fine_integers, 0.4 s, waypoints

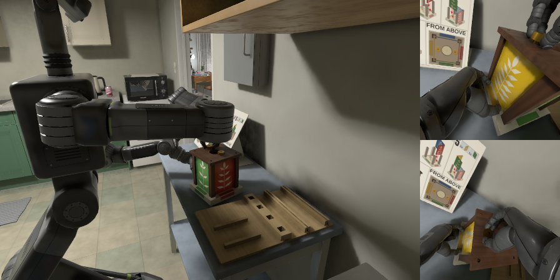R 452 13 191, 0 1 -100, 98 -22 0, 18, tips 15 30 124, 24 63 125, 7 64 125, -10 43 56, -22 41 52. L 448 50 38, 13 -76 -64, -99 -17 -1, 38, tips 17 -10 124, 16 -83 126, 6 -44 73, -10 -40 65, -21 -39 58. Base. Camera 94 -794 540, 38 86 -35, 91 -42 -2
45193,1318,19118,-24429,-19616,-77,1846,1534,2984,12428,2355,6277,12491,654,6383,12455,-1007,4276,5645,-2191,4124,5150,44811,5002,3755,18646,-15748,8773,3834,1715,-1011,12439,1617,-8333,12567,631,-4358,7287,-969,-3999,6519,-2136,-3948,5829,0,0,0

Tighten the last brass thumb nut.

45193,1318,19118,-26460,-16909,64,2190,1513,2863,12437,2390,6560,12534,661,6625,12490,-1052,4252,5673,-2191,4124,5250,44824,4990,3358,18715,-15774,8755,3997,1502,-889,12437,1507,-8278,12559,634,-4360,7225,-975,-3993,6523,-2129,-3950,5813,13,20,2
